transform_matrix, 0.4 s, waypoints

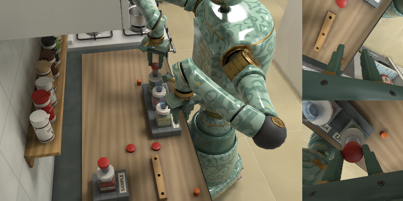R 330 -10 207, 0 0 -100, 83 -56 0, 37. L 301 342 241, 0 0 -100, -96 -28 0, 32. Base. Camera 517 1010 1037, -11 -69 -71, -99 16 0
right matrix: 0.562 0.827 0.004 0.330 0.827 -0.562 0.004 -0.010 0.006 0.001 -1.000 0.207; gripper: 0.037
left matrix: 0.282 -0.959 0.000 0.301 -0.959 -0.282 0.003 0.342 -0.002 -0.001 -1.000 0.241; gripper: 0.032
base: 0.000 0.000 0.000

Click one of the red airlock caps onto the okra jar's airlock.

right matrix: 0.563 0.827 0.005 0.330 0.827 -0.563 0.005 -0.010 0.007 0.002 -1.000 0.202; gripper: 0.020
left matrix: 0.282 -0.959 0.000 0.301 -0.959 -0.282 0.003 0.341 -0.003 -0.001 -1.000 0.241
